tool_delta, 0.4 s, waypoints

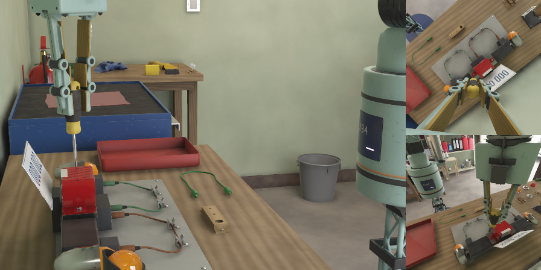R -244 199 1111, 0 100 0, -56 0 -83, 31. Camera 434, 0 23 97, 100 0 0

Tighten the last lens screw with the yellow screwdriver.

R500500499500500425469
